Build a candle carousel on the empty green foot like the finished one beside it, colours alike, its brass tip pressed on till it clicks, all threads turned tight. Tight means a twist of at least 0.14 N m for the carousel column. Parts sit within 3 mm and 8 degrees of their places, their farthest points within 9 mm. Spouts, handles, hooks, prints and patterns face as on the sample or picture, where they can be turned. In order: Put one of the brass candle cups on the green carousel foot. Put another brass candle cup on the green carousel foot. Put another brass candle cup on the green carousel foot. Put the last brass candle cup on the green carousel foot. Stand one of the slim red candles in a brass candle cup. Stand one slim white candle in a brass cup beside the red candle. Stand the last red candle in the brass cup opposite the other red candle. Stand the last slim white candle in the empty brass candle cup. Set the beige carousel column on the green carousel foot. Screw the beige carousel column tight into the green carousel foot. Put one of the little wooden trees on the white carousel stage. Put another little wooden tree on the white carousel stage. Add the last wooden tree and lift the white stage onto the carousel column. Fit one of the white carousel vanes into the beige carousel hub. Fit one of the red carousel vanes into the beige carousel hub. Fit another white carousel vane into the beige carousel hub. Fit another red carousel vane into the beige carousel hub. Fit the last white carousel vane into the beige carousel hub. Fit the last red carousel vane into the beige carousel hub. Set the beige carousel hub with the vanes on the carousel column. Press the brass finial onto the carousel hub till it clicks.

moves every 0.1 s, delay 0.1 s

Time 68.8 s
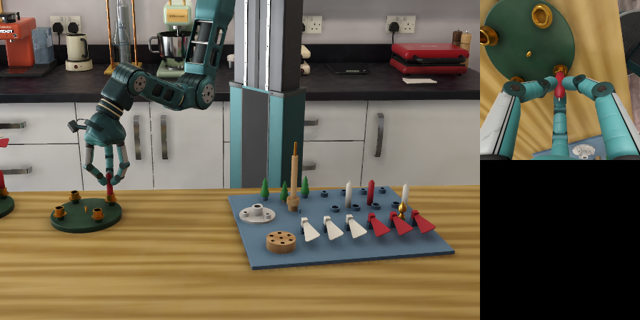C521 R423629565501600497580501560009t500487651i510506651m489507651e471592630

hold
hold
R500505500
R500502500
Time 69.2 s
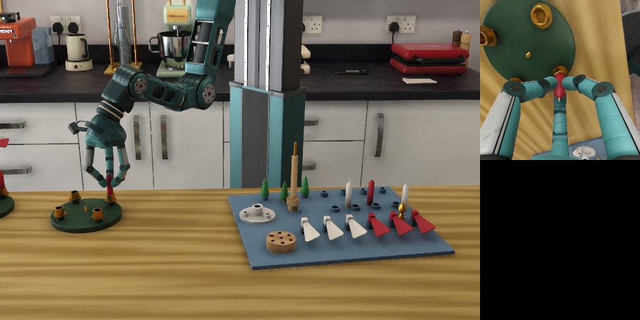C521 R423630565500600497580502560008t500487651i510506651m489506651e471592630

R500501500
hold
hold
Rt500506497i492496496m508495496
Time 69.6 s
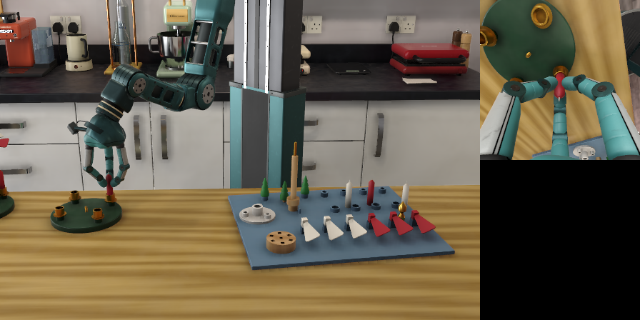C521 R423630565501600498580501560008t500487651i510506651m489507651e471592630

R500501500t500501500i499500500m501500500
Rt500499500i501500500m499500500
R500501500t500498500i501501500m499501500
Rt500498499i501501499m499501499
R500500500t500497500i502501500m498501500
R500498500t500497500i503502500m497502500
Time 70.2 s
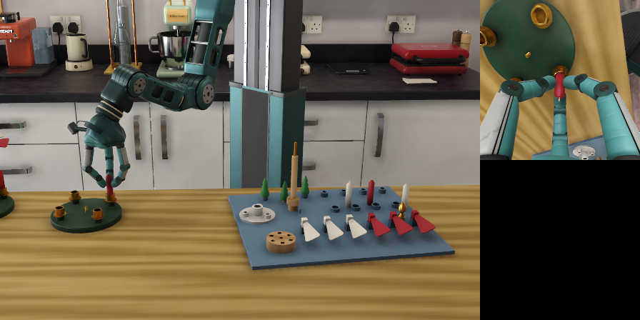C521 R423630565501600498580501560014t500485651i513507651m487508651e471592630

R500496500i503502500
R500489500t500497500i503502500
R502482499t500497501i503502501m498501501
R509473495m498501501
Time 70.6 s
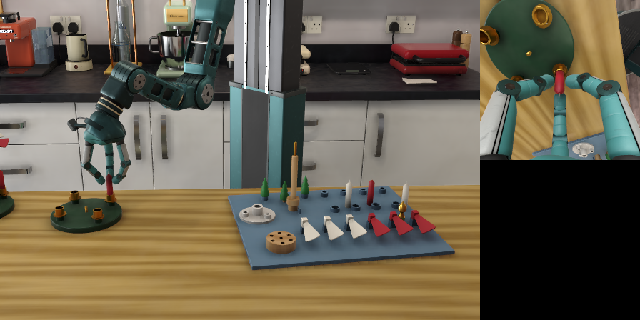C521 R423627565501600498580501560021t500481651i516509651m484509652e470592630

R520469489
R534474483501499500500
R544481479
R549486478501499500500
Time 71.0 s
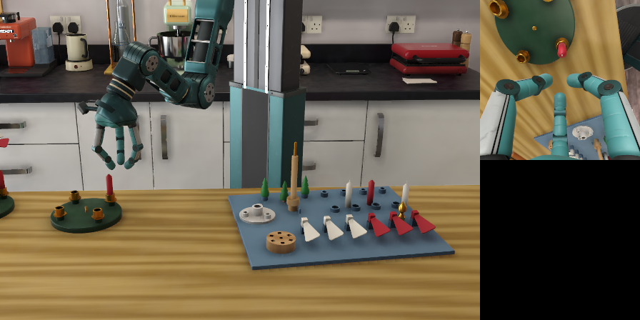C521 R434616560501600498579501561024t500479652i517510652m482510652e472590625

R551488479
R552490481500499499500
R553492483500498499500
R554493484
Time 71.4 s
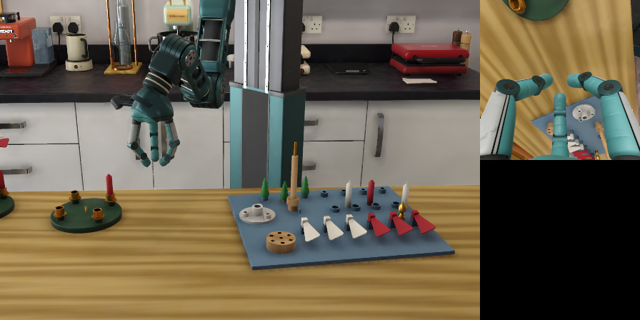C521 R456611551501600499579500562024t500479652i517510652m482510652e479588618

R554493485500499500500
R554494487
R555495489501499500500
R555497491
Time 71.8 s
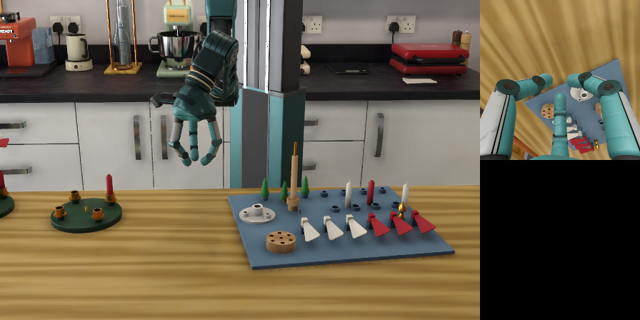C521 R480608545500600499578501563024t500479652i517510652m482510652e489586613

R555497493500499499500
R556498496500498499500
R556499498
R557500501500499500500
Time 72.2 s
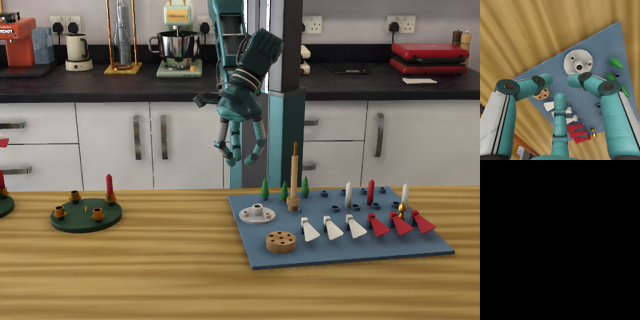C521 R504607542500600500576500565024t500479652i517510652m482510652e500582609

R556501503500499500500
R555503506
R554505510500499499500
R554506514500499500500
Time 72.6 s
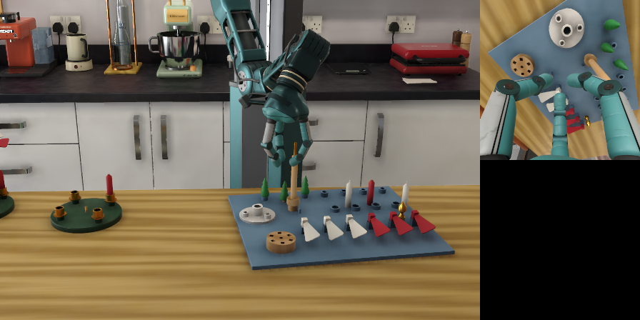C521 R528608544500600500576500565024t500479652i517510652m482510652e512578608

R553507518500499500500
R550510522500499499500
R547514525
R543517527500499500500
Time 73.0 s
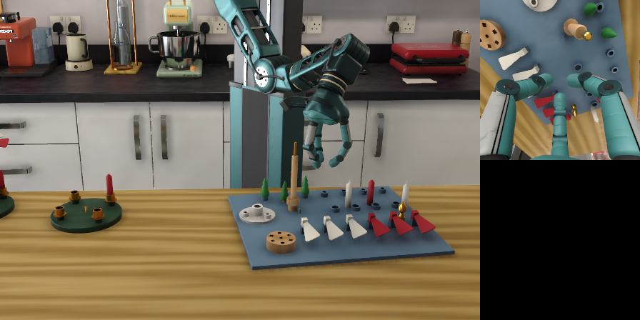C521 R550612552500600499575500567024t500479652i517510652m482510652e523576612

R537519528500498500500
R528521525
R518521520
R509519512
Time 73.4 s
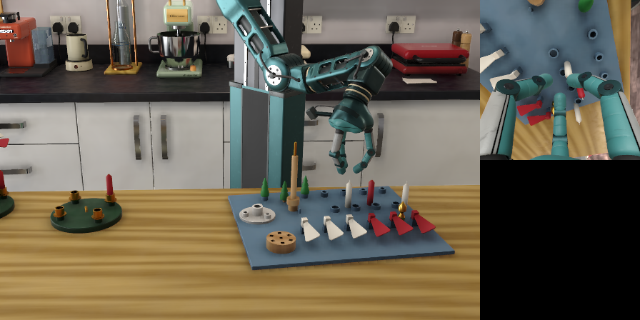C521 R565620563499600499573501568024t500479652i517510652m482510652e530576618

R504515506
R501508502
hold
hold
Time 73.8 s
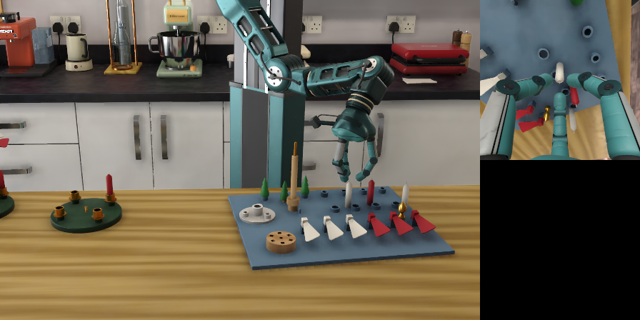C521 R567625565500600499573501568024t500479652i517510652m482510652e531577621

hold
R500504500
R500510499
R500515499
R500517500
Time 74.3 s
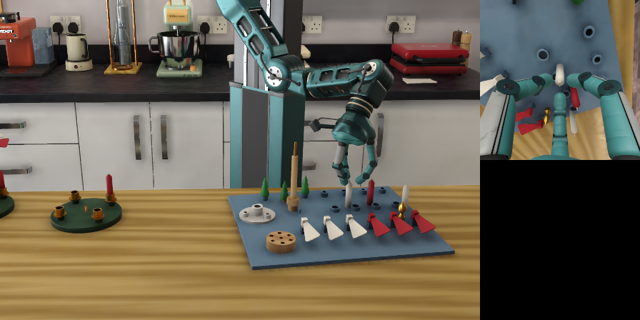C521 R567628565500600500573500568024t500479652i517510652m482510652e530577621

R500514501
R500510500
R500505500
hold
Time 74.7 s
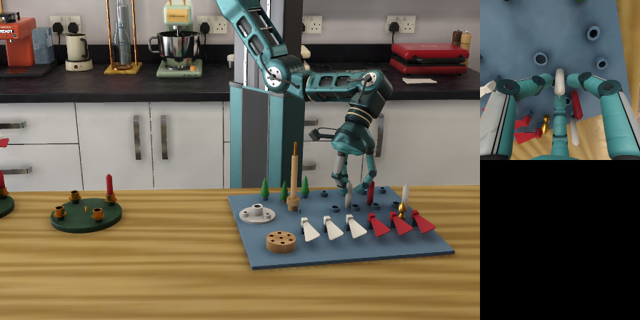C521 R567634565500600500573500568024t500479652i517510652m482510652e530578621

hold
R500501500t500505500i496498500m504498500
hold
Rt500505500m504497500
Rt500505500i496498500m504497500
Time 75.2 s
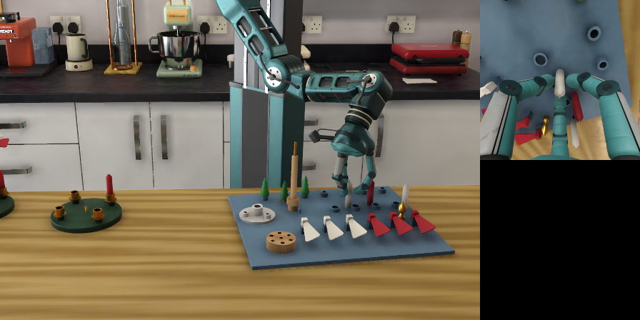C521 R567634565500600500573500568021t500482652i516509652m484509653e530578621

Rt500501499i498499499m502499499
Rt500506497i492495496m509495496
Rt500511494i485491491m515491491
R499498500t500515493i482490489m518490489
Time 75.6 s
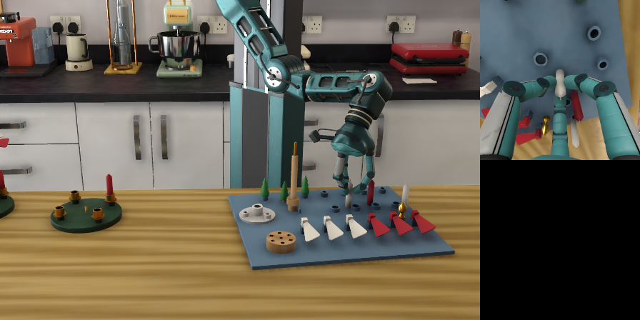C521 R567634565500600499573500568012t500486652i513507652m488507652e530578621

R498492498
R496485494
R490481484501501500500
R481480473t500512493
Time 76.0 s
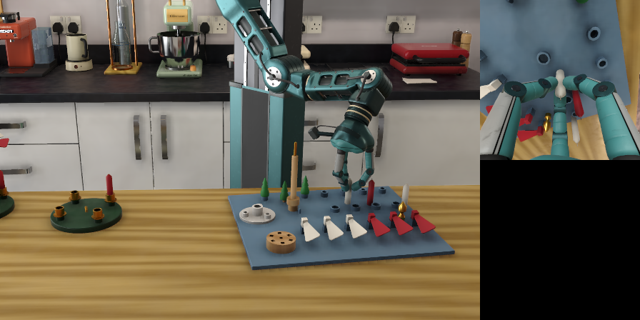C521 R566631564500600499573500568009t500488651i512507651m489506651e530577620

R471481467500502500500
R463483467500502500500
R457486470500502500500
R454488474500502500500
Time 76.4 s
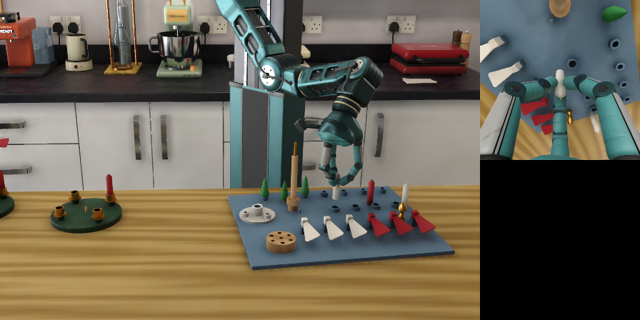C521 R555623551500600500575500566009t500488651i511507651m489506651e526575613

R451490479500502501500
R450491482500503501500
R449493486
R447493489500502500500
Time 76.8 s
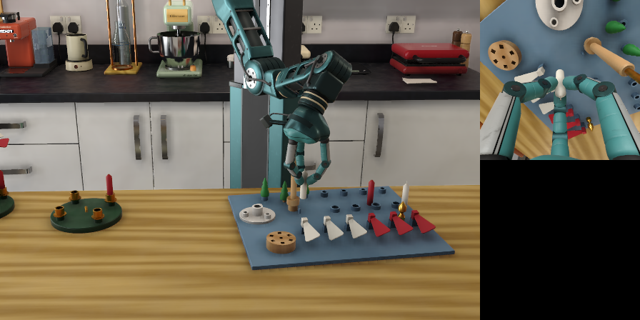C521 R534618542500600501578500563009t500488651i511507651m489506651e516577608

R447494493500502500500
R446495496500502501500
R446495498500502501500
R446496500500503500500
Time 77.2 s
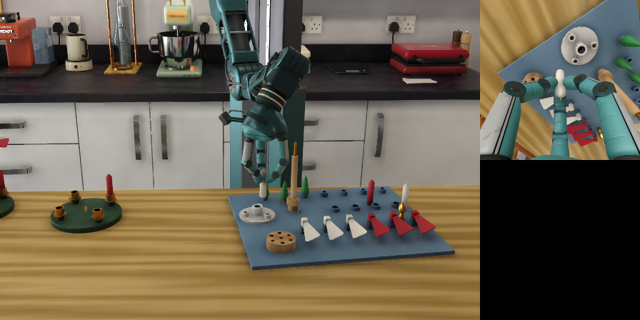C521 R514616538500600501579499561009t500488651i511507651m489506651e505580607

R447496503500503500500
R446497505
R446497507500502500500
R447498508500503500500
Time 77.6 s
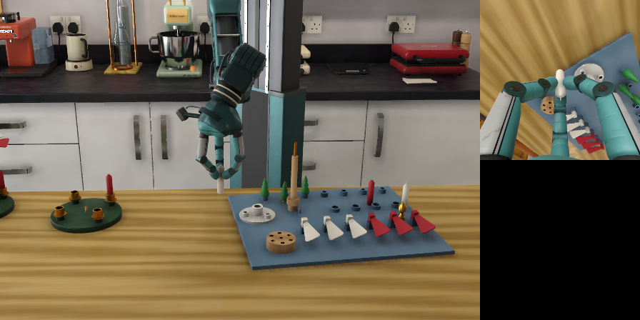C521 R487614539500600501581499558009t500488651i511507651m489506651e494583609

R447498510
R447498511500502501500
R447499513500502501500
R448500514500502500500
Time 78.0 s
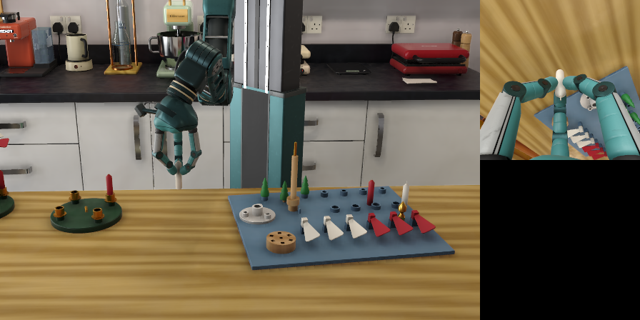C521 R464613543500600501583499555009t500488651i511507651m489506651e484585611

R449500515500502500500
R449500516500503501500
R449501517
R449502518500502500500
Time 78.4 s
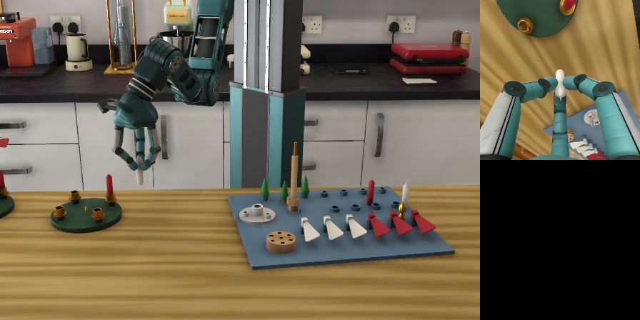C521 R442613550500600501585499552009t500488651i511507651m489506651e475585615

R450503520499502500500
R450503520499503501500
R453505520
R456506520500502501500i484489490m516490490
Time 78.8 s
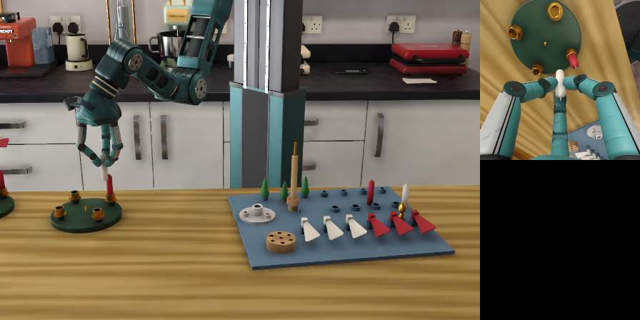C521 R420614558500600500587499550009t500488651i511507651m489506651e465585618

R463507518i484489490m516490490
R472508514500502500500i484489490m516490490
R482509509i484489490m516490490
R490508505i484489490m516490490
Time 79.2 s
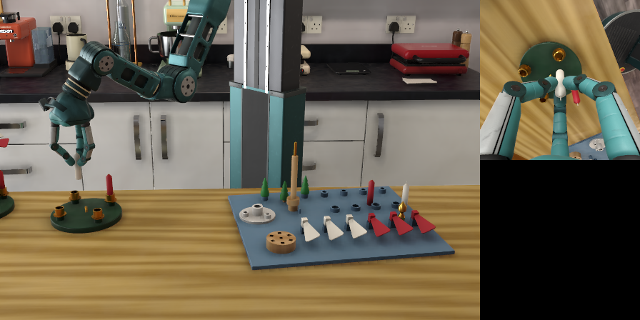C521 R404617566500600500588499547009t500488651i511507651m489506651e458584621

R496505502i484489489m516490490
R500502501500500501500i484489489m516490490
Ri484489489m516490490
Ri484489490m516490490
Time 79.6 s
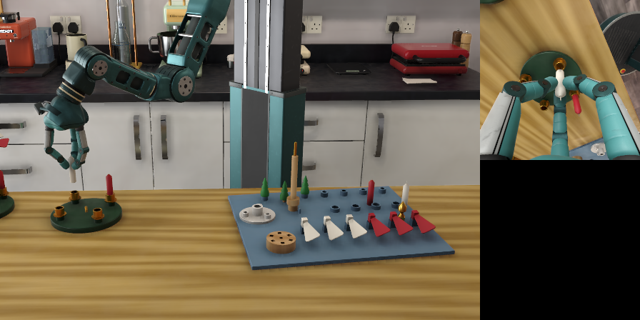C521 R401620568500600500588500547009t500488651i511507651m489506651e458585622

R500501500i484489490m516490490
R499507499500500498500i484489490m516490490
R499514499500500497500t500512494i484489489m516490490
R499514499i484489489m516490490
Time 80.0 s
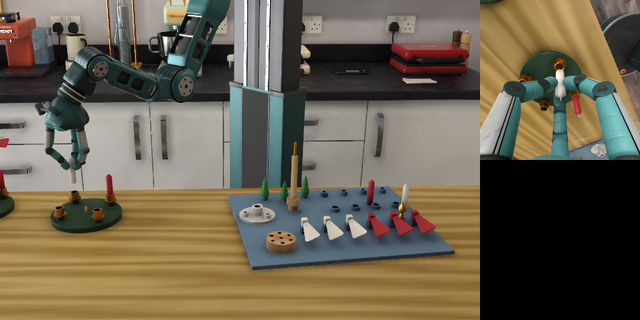C521 R401621567501600500588499547009t500488651i511507651m489506651e458585623

R500512500499500499500i484489489m516490490
R500510500i484489490m516490490
R500508501i484489490m516490490
R500507500i484489490m516490490
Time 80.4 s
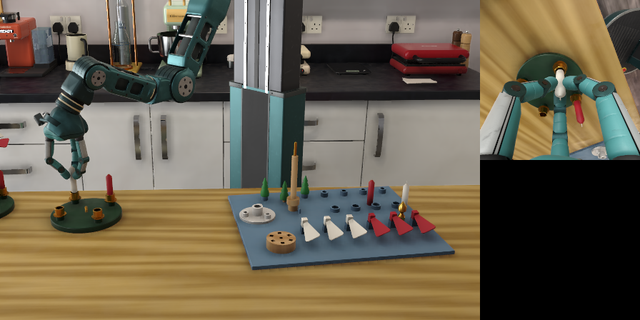C521 R401626567503600500588498547009t500488651i511507651m489506651e458585623

R501509500i484488490m516490490
R501510500i484488490m515490490
R501511501i484488490m515490490
R501512501i484488490m515490490
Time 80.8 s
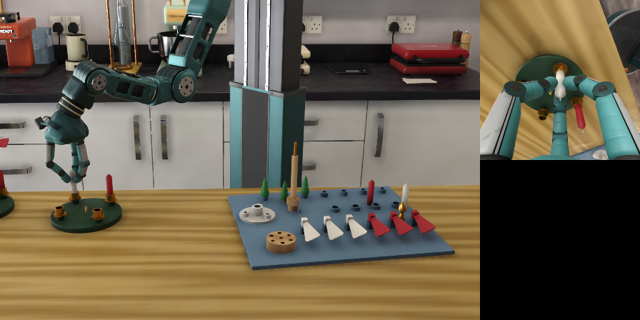C521 R401628567502600499588498547008t500488651i511507651m489506651e458585624

R501511501i484488490m515490490
R501509501i484488490m515490490
R501508501i484488489m515490490
R501505500i484488489m515490490
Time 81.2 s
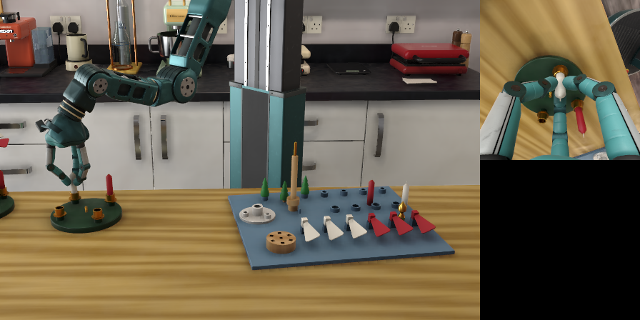C521 R401630567502600499588499547008t500488651i511506651m489506651e458586624

R500503499i484488490m515490491
R500502499i484488490m515490491
Ri484488490m515490491
Ri484488489m515490490
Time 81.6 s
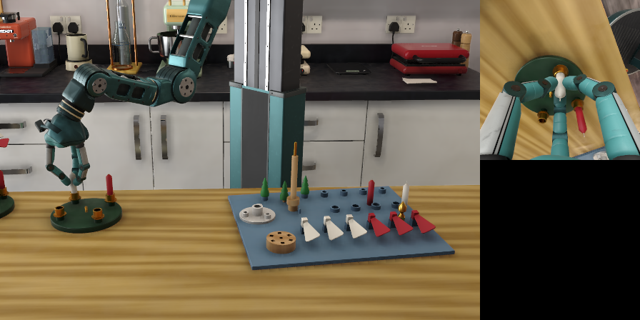C521 R401630567502600499588498547008t500488651i511507651m489506651e458585624

Ri484488489m515490490
Rt500509496i488491493m512492493
R500502500t500503499i496497498m504497498
Rt500499500i501500500m499500500
R500501500t500499500m499501500
Rt500498500i501501500m499501500
Rt500498500i502501500m498501500
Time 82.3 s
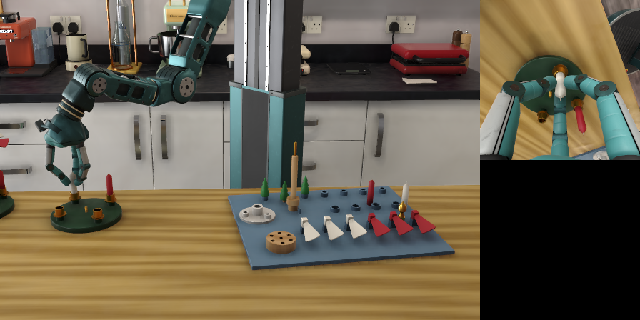C521 R401630567503600499588498547012t500486652i513507652m488507652e458585624

Rt500495500i504502500m496503500
R500498500t500495500i505503500m495503500
R501496500i503502501
R500489500t500498501i502501501
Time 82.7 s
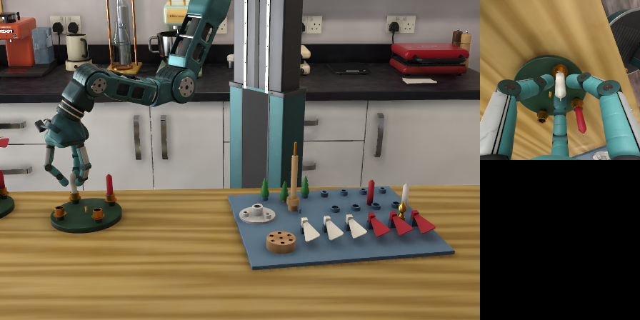C521 R401630567503600500588498547022t500481652i517510652m484509652e458586624

R502482499t500499501m499501501
R508473495
R519470490
R533473484501499500500
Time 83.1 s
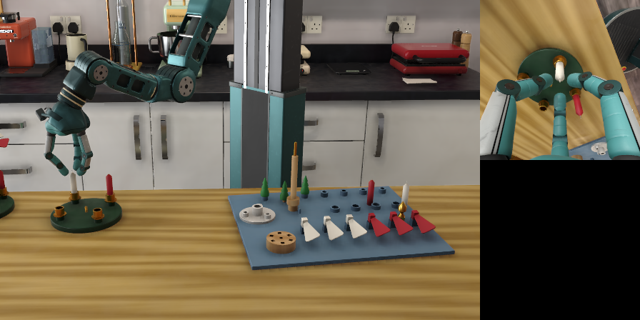C521 R404621566503600499588498547025t500479653i518510652m482511653e458585623

R543479480501498500500
R549485479
R551488480
R552489481500499500500
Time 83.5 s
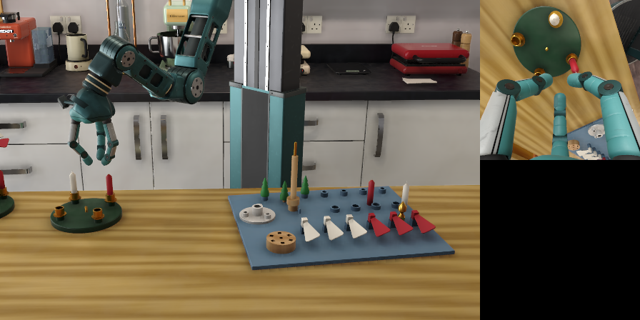C521 R422612557502600500587498548025t500479653i518510652m482511653e464585618

R552490482500498500500
R552492484
R553492485500499499500
R554493487
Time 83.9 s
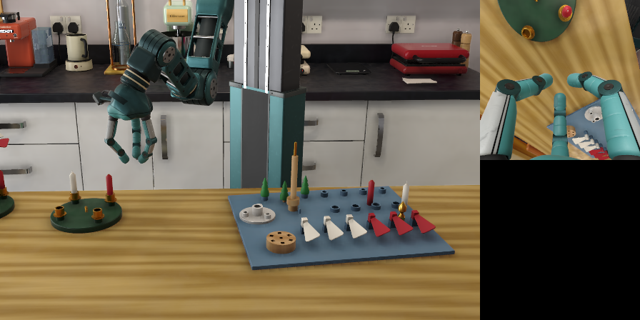C521 R445608550502600500587499550025t500479653i518510652m482511653e474585614

R554494488501499500500
R554495489501498500500
R555496491500498500500
R555497493
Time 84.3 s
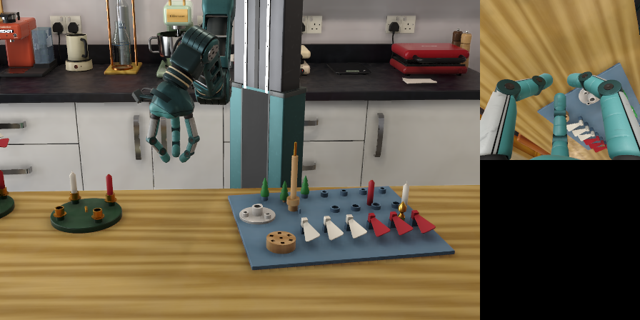C521 R468606545501600501585498552025t500479653i518510652m482511653e484583610

R555498495500499500500
R555499496500498500500
R556500498
R555500499500499499500
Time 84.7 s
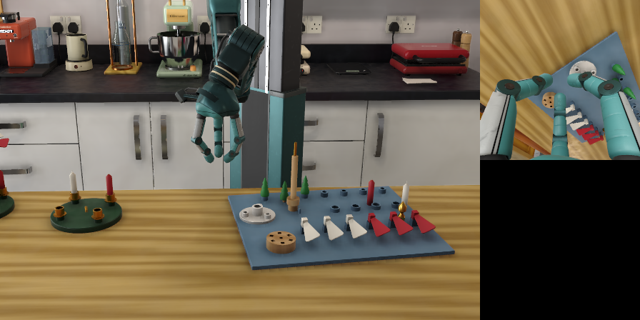C521 R492605543501600500584499554025t500479653i518510652m482511653e496582608

R555501502500499499500
R555502503500498500500
R555504506
R555505508500499500500
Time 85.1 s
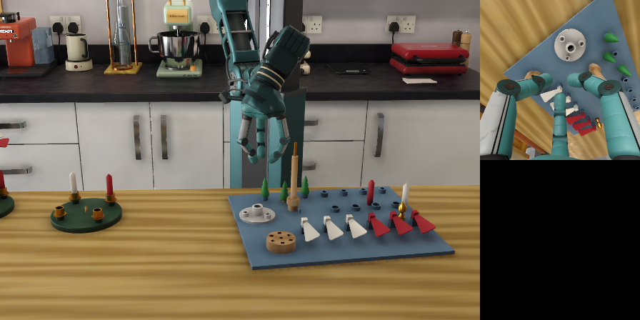C521 R516606543500600500583499555025t500479653i518510652m482511653e507579607

R554506510500499500500
R554507512
R554508514500498499500
R552509516
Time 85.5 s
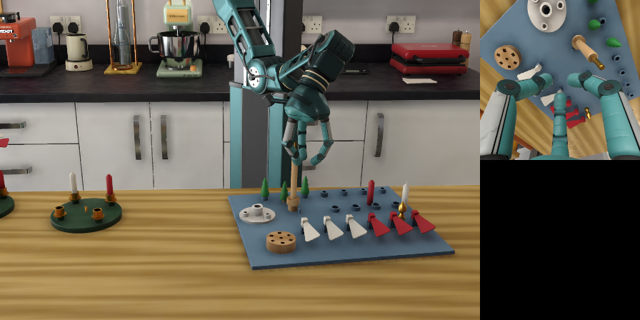C521 R540609548500600500583500556025t500479653i518510652m482511653e519576608

R551511518
R549513521500499500500
R548514523500498500500
R545516525
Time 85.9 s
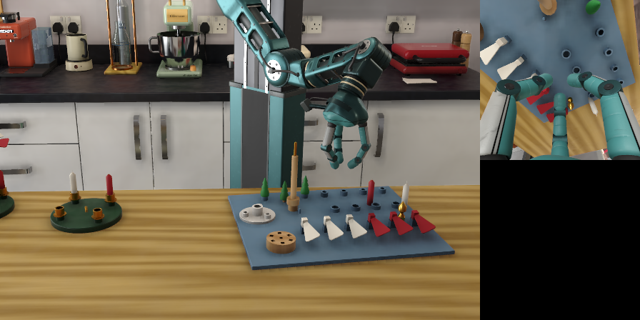C521 R562614556500600500581500558025t500479653i518510652m482511653e530572612

R540517525500499499500
R532517522
R524517518500499500500
R514514512500499500500
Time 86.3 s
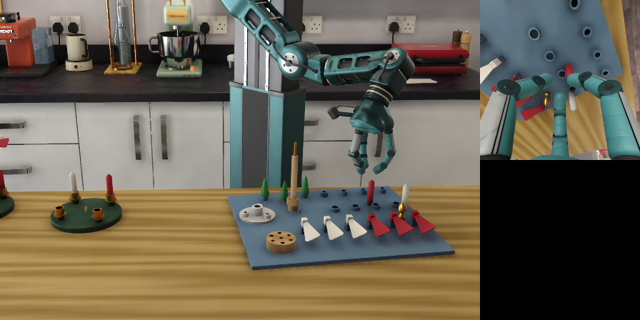C521 R578621566500600500581500559025t500479653i518510652m482511653e539568616

R507511507
R502507503
hold
hold
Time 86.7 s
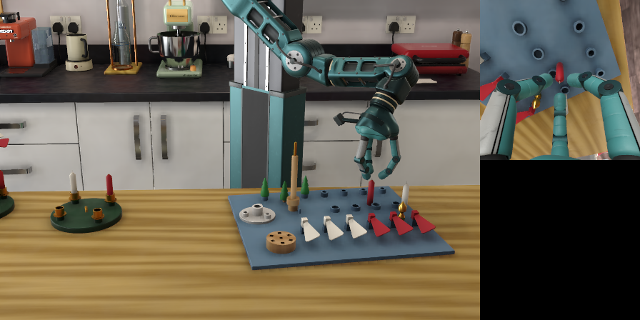C521 R581625569500600500580500560025t500479653i518510652m482511653e542566618

R500505500
R500510500
R500515500
R500516500
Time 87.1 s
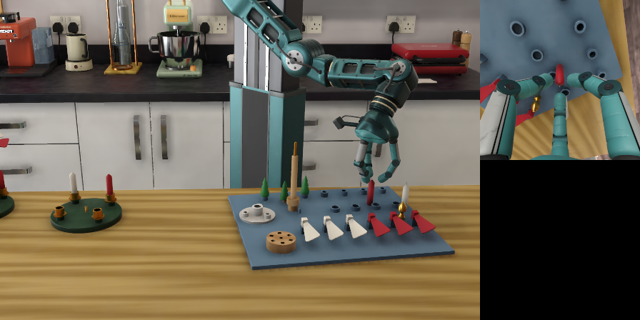C521 R581628569500600500580500560025t500479653i518510652m482511653e542566618

R499514500
R500510500
R500505500
R500501500
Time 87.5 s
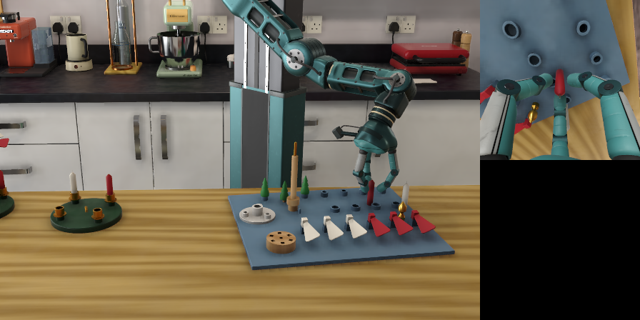C521 R581634569500600500580500560025t500479653i518510652m482511653e542565618

hold
hold
R500501500t500506500i496497500m505497500
hold
Rt500506500i495497500m505497500
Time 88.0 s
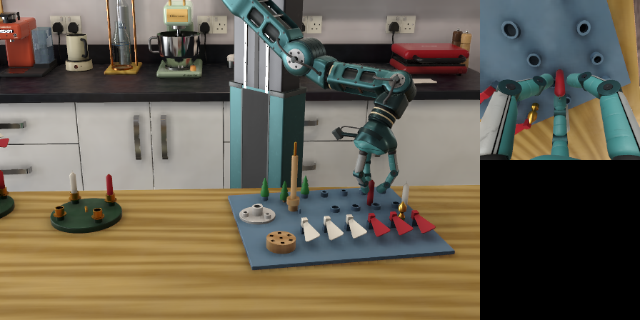C521 R581634569500600500580500560023t500480653i517510653m482510653e542565618

Rt500504500i495497500m505497500
Rt500504498i495497497m505497497
Rt500509495i489494493m512493493
Rt500513493i484491490m516491490
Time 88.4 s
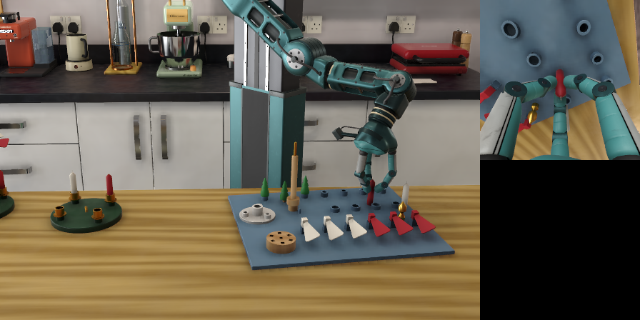C521 R581634569500600500580500560011t500487652i512507652m488507652e543565618

R499498499m516491490
R498492498t500513493i483490490m517490489
R494486495t500513493
R483484487500502500500
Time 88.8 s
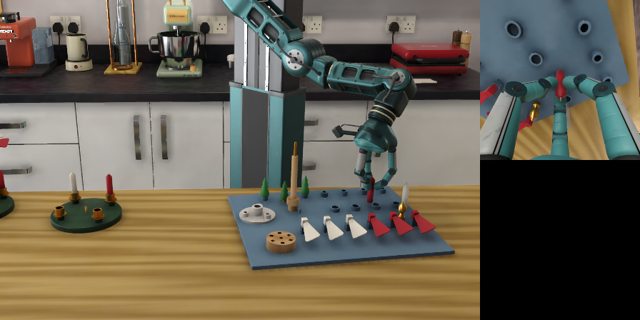C521 R580632568500600500580500560009t500488652i511507651m489506652e542566618

R472484478500503500500
R463485472500503500500
R457487471500503500500
R454490472500503500500
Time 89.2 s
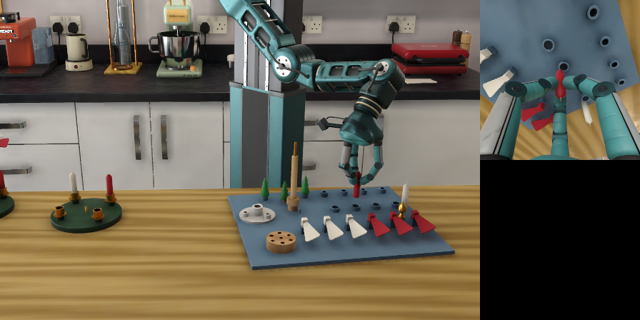C521 R567625558500600500582500557009t500488652i511507651m489506652e535569614

R454490474500503500500
R453491476500503501500
R452493477500503501500
R451494479500503500500
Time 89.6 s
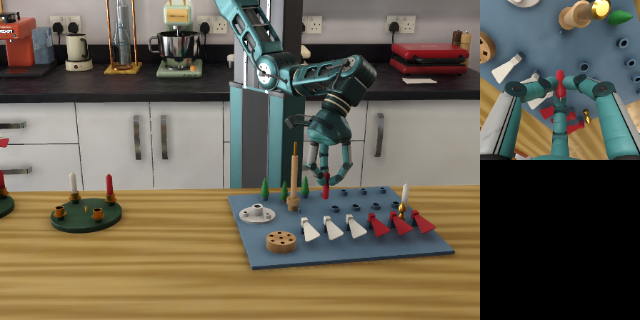C521 R550621548500600500585500553009t500488652i511507651m489506652e525573610

R450493480500503500500
R449494482500503500500
R449494484500503501500
R448495486500504501500
